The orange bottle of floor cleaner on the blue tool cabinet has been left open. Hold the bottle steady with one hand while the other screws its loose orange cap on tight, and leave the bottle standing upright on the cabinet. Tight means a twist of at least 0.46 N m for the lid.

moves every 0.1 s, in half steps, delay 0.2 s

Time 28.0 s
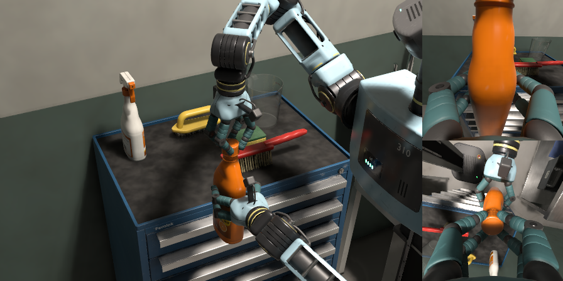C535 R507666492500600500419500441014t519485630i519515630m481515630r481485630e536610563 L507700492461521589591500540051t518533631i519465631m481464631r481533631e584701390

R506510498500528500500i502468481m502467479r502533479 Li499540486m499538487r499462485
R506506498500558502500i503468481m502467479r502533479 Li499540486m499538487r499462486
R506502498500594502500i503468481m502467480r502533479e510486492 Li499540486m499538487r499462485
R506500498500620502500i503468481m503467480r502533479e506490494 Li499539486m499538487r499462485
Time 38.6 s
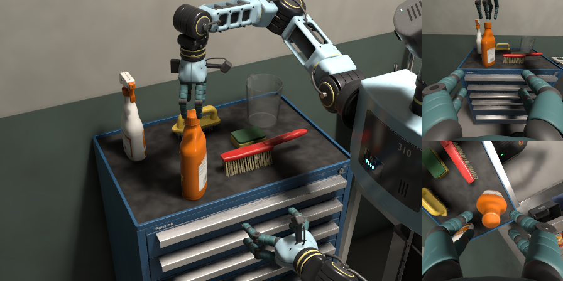C535 R487667537496600500490500400060t518460631i519536631m481536631r481458631e546627585 L528696458461521589591500540094t519555631i519445631m481444631r481555631e613696368

R592464492504500542500m500501500e592504534
R586472492502500538500e599494527
R576478494502500532500
R558486495501500524500
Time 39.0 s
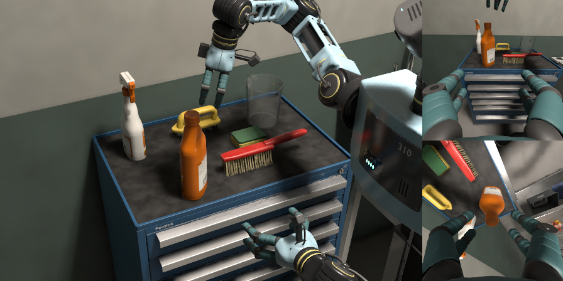C535 R501658536472596502491500400060t518462631i519538631m481538631r481462631e561630592 L528696458461521589592500540094t519555631i519445631m481444631r481555631e613696368

R536492498
hold
hold
hold
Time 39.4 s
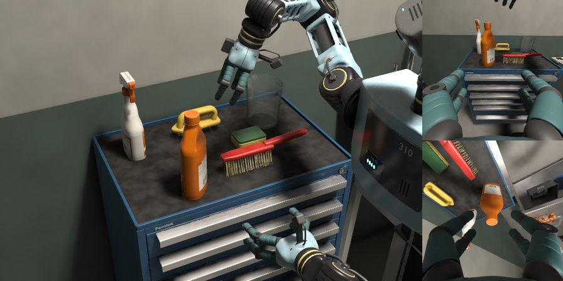C535 R507656536462593503491499400060t518462631i519538631m481538631r481462631e569630594 L528696458461521589591500540094t519555631i519445631m481444631r481555631e613696368

hold
hold
hold
hold
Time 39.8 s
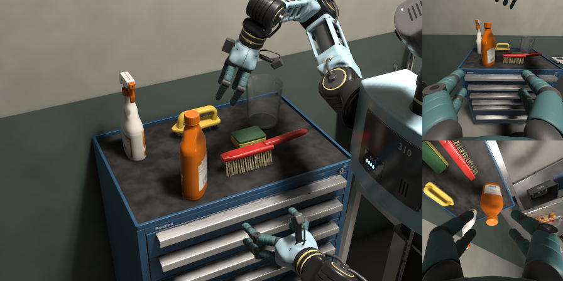C535 R507656536463593503491499400060t518462631i519538631m481538631r481462631e569630594 L528696458461521589591500540094t519555631i519445631m481444631r481555631e613696368

hold
hold
hold
hold
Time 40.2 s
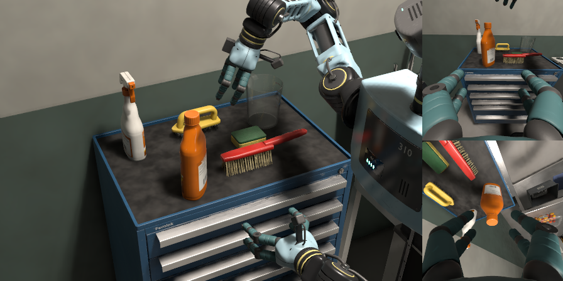C535 R507656536463593503491499400060t518462631i519538631m481538631r481462631e569630594 L528696458461521589591500540094t519555631i519445631m481444631r481555631e613696368

hold
hold
hold
hold
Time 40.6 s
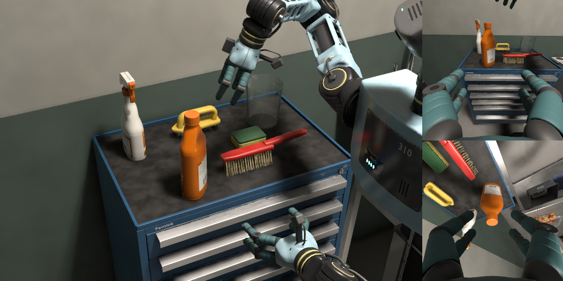C535 R507656536463593503491499400060t518462631i519538631m481538631r481462631e569630594 L528696458461521589591500540094t519555631i519445631m481444631r481555631e613696368

done
